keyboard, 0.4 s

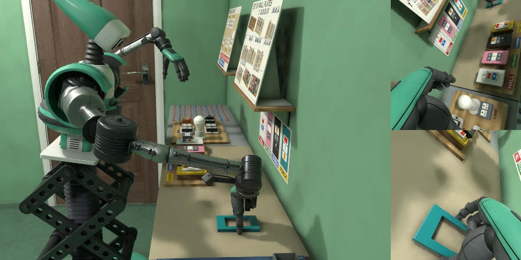R 119 532 880, 1 100 0, 0 0 100, 46, tips 15 5 125, 15 89 126, 6 44 67, -10 40 60, -21 40 55. L -102 244 1636, 2 100 1, -73 1 68, 96, tips 15 12 123, 21 -106 124, 4 -106 125, -13 -107 122, -28 -104 102. Base. Camera 546, 0 29 96, 100 0 0

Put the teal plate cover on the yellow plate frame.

R> a1 r1 x16 thumb 0 5 -1 index 0 -5 -1 middle 0 1 -2 ring 0 1 -2 little 0 2 -1
